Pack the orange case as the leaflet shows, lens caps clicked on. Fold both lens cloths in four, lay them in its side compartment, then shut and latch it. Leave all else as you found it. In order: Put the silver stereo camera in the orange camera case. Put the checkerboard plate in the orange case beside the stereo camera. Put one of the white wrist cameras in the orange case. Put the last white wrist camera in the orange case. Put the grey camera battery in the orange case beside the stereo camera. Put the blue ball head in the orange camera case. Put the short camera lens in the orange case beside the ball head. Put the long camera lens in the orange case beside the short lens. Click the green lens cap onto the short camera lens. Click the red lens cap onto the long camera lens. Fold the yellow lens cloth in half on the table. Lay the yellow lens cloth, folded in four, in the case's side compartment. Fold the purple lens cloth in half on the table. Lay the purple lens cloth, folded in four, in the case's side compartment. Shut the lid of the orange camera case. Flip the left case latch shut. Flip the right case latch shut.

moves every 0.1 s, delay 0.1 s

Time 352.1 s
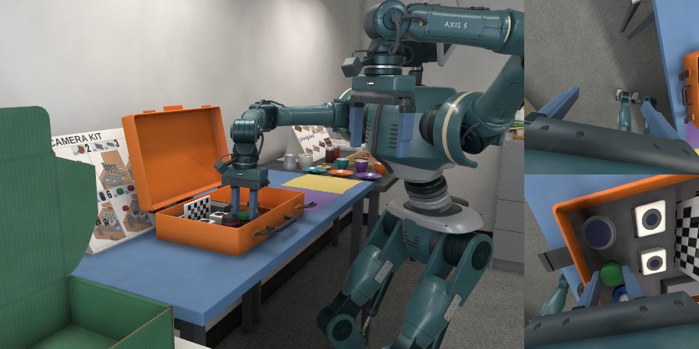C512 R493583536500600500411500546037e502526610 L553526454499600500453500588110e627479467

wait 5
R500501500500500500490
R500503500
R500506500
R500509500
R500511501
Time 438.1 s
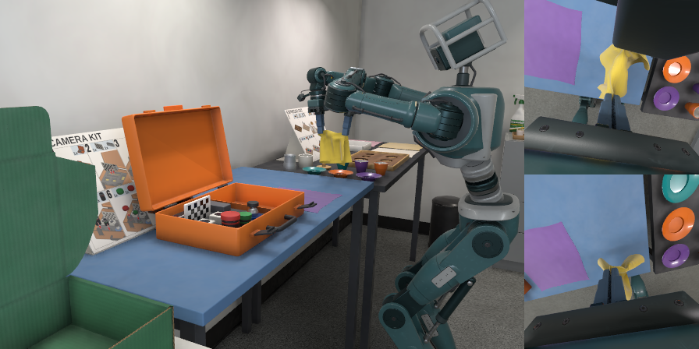C512 R559549696511599495549499587002e622505727 L580548685488599507550500587003e562510612

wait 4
B500501500
B501504500
B501508500
R499500499 B501511500
B502514500
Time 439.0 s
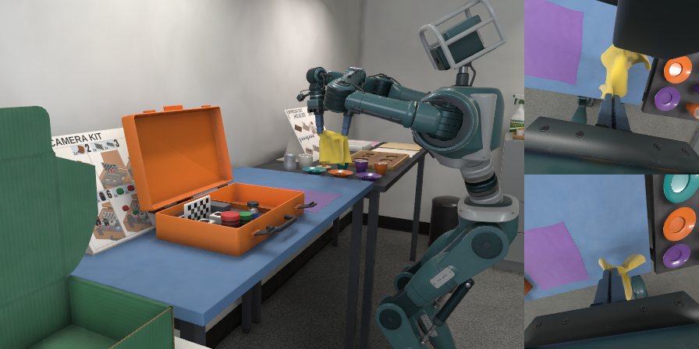C512 R558549695511599494549500587002e621505726 L579548684488599507550500587003e560510611

B502518500
B503521501
B503523501
B503525500
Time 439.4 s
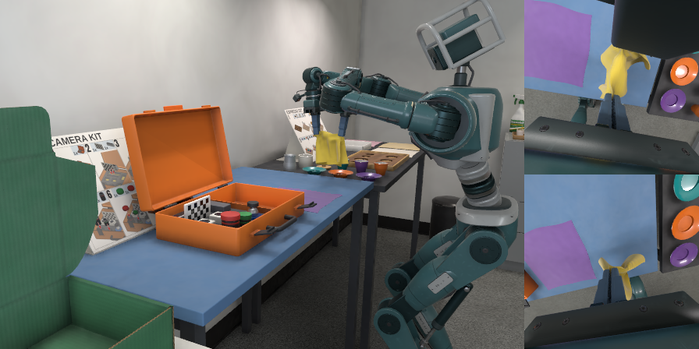C512 R554549688511599495549500587002e616505719 L575548678488599507550500587003e556510604

B504528500
B504531501
B504533501
B504534501
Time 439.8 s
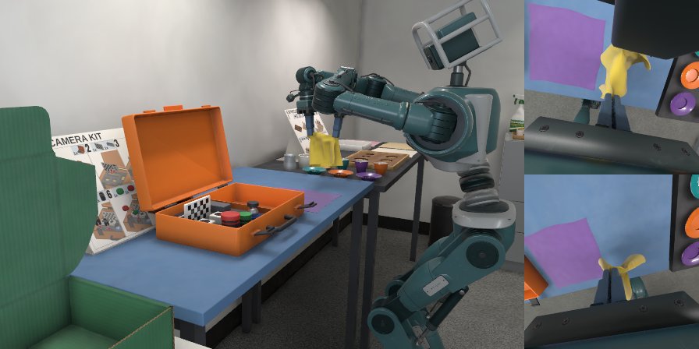C512 R546549678511599495549500587002e609505709 L567548667488599507549500587003e549510594

B505535500
B505536500
B505537501
B505538501
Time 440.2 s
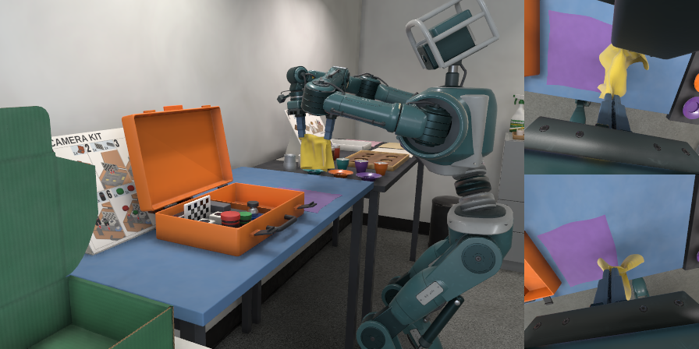C512 R537549664511599495549499587002e600505696 L558548654488599507549500587003e540510581

B505538501
B505538501
B505538500
B505537500
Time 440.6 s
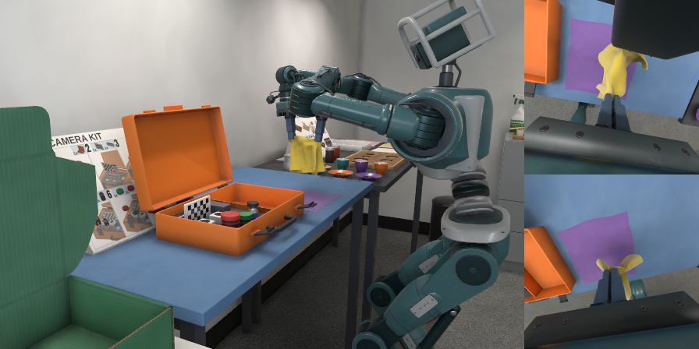C512 R527549650511599495549499587002e590505682 L548548640488599507549500587003e530510566

B505536501
B504534501
B504533500
B504531500
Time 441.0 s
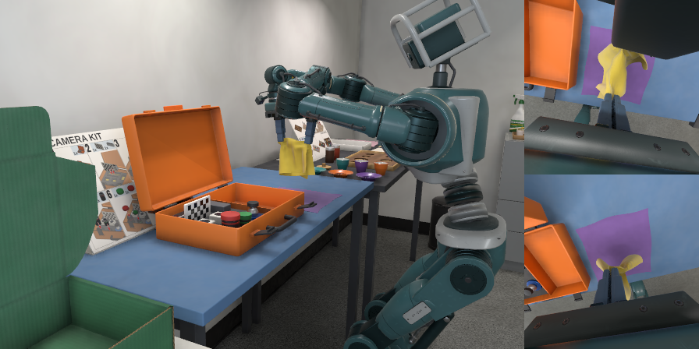C512 R518549636511599495549499587002e580505668 L539548626488599507549500587003e521510553

B504529501
B504526501
B503524500
B503521500
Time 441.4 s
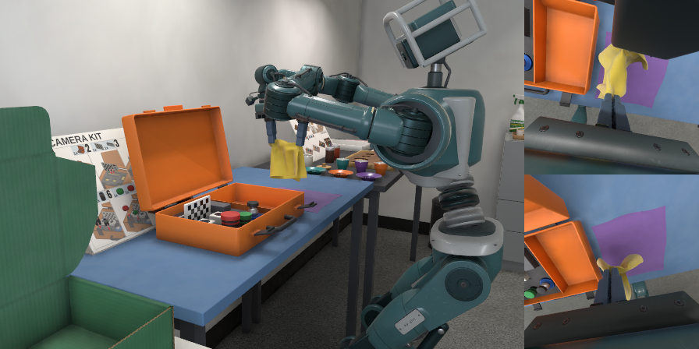C512 R510549625511599495549499587002e573505657 L531548615488599507549500587003e514510541

B502518500
B502515501
B502512501
B501509500
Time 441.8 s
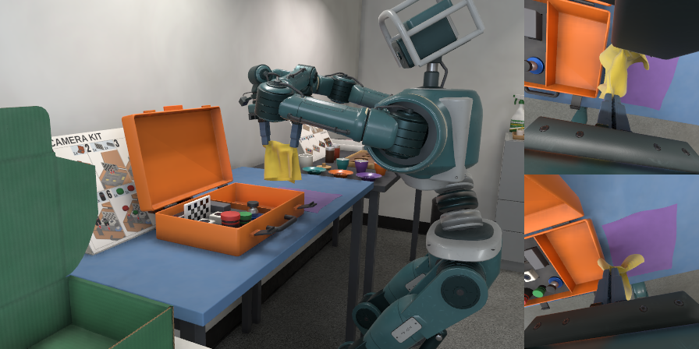C512 R506549618511599495548499587002e568505650 L527548608488599507549500587003e509510534

B500506500
hold
hold
hold
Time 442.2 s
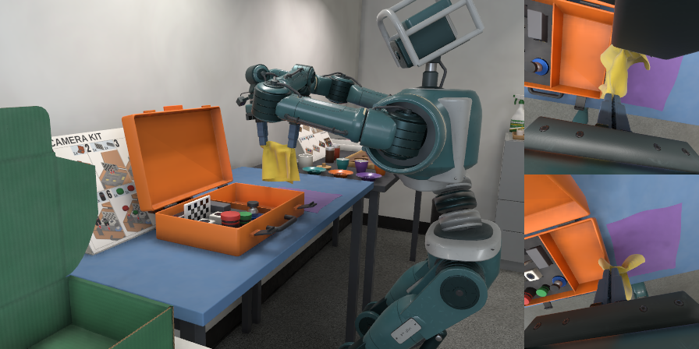C512 R504549615511599495548499588002e566505648 L525548605488599507549500587003e507510532

hold
hold
hold
hold
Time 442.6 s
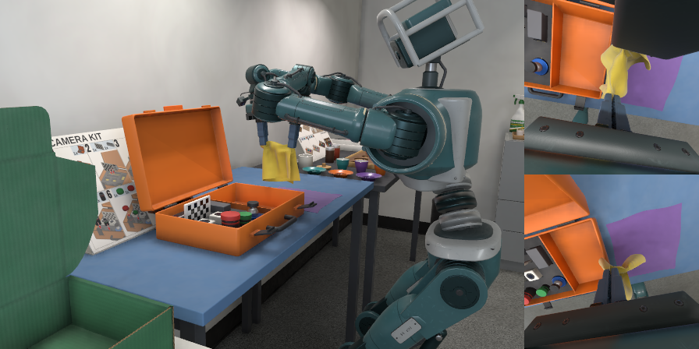C512 R504549616511599495548499588002e566505648 L525548606488599507549500587003e508510532

hold
hold
hold
hold
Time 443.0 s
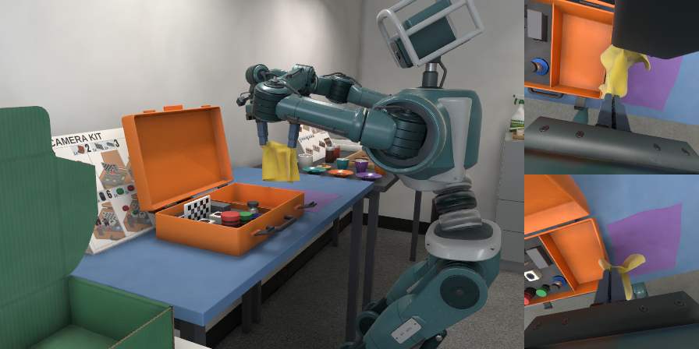C512 R504549616511599495548499588002e566505648 L525548606488599507549500587003e508510532

R501500499500503500500 L500500497500503500500
R503500497500506500500 L501500494500506500500
R506500495500510500500 L501500490500510500500
R508500494500513500500 L501501486500513500500
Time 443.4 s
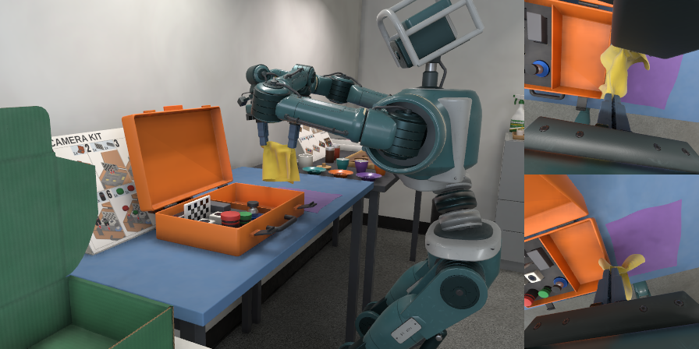C512 R505549615510599494552499585002e567505649 L525548604488599508553500585003e507510531

R509500492499515500500 L501501483500515500500
R510500491499516500500 L501500482500516500500
R511500491500516500500 L502500482500516500500
R512500490500516500500 L502501482500516500500
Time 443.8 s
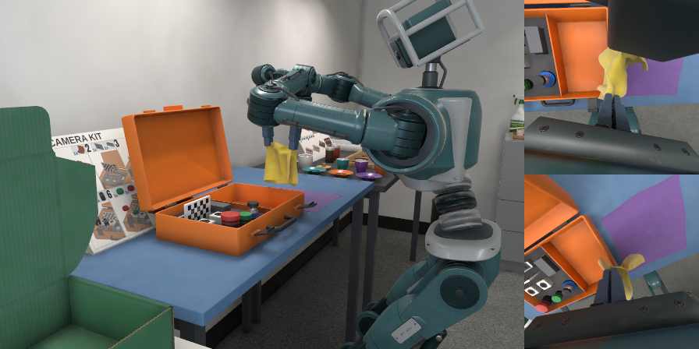C512 R509549612509599492570500571002e569504652 L526548597490599511570500571003e505512523

R512501489500516500500 L501501482500516500500
R512501489500516500500 L501500482499516500500
R512500489499516500500 L501500482499516500500
R512500489499516500500 L500500482500516500500
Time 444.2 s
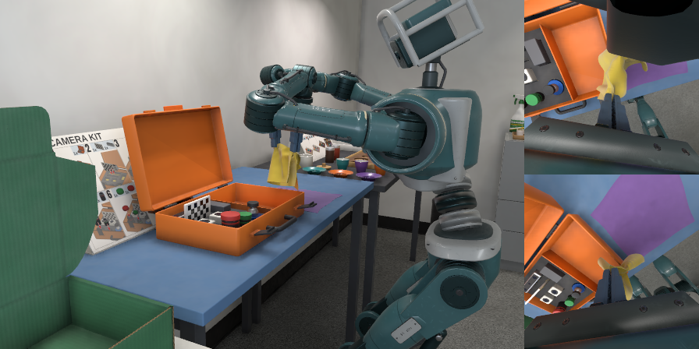C512 R514549607506599490585500552002e572503655 L526549589492599513586500552003e503515515

R513500488500516500500 L500501483500516500500
R513500487500516500500 L500501484500516500500
R513500488500517500500 L500500484500516500500
R512500487500517500500 L500500484499516499500
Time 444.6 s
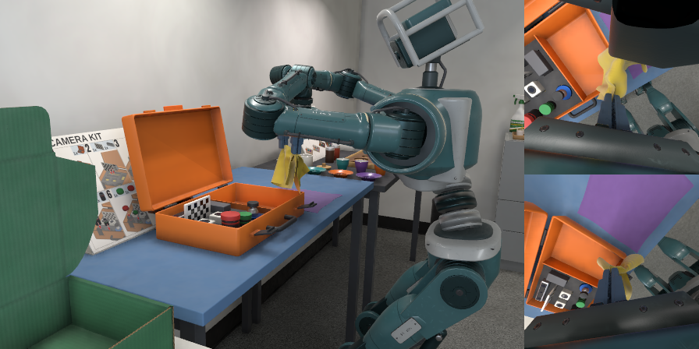C512 R520549602503599489596500529002e575501658 L527549582495599515596500529003e503517507

R512501486500516499500 L500500485499516499500
R513501486500516499500 L500501486500516500500e501502483
R513500486499516500500 L500501486500516500500
R513500485499516500500 L500500486500516500500
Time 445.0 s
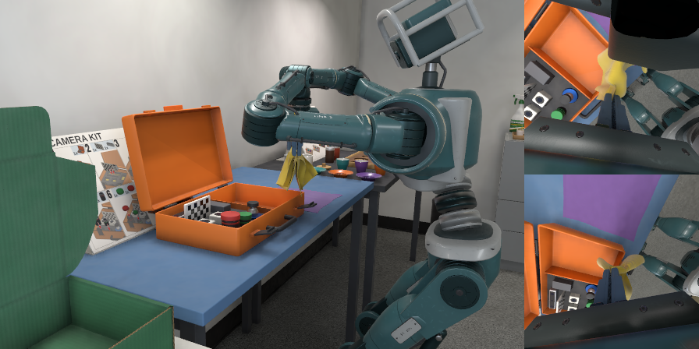C512 R526550596501599488600500504002e576498658 L527549575500599515600500504003e503519499

R513500485500516500500 L500500486500516500500
R513500484500516500500 L499501486500516500500
R513500483500516500500 L500500487500516500500
R512500483500516500500e502484491 L500500489500515500500
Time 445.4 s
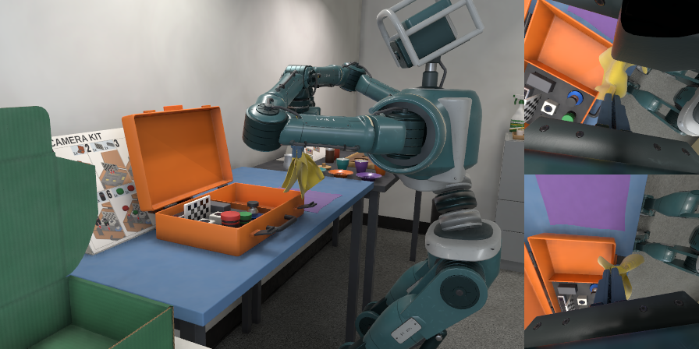C512 R532550590498599488598500479002e577495657 L526549568503599515598500479003e504521493

R511500485500514500500e510467484 L500501490500513500500
R509500488500511500500e518452475 L500500491500511500500
R506499492500508500500e518459475 L500500494500509500500
R503499495499506500500e512474482 L501500496500506500500
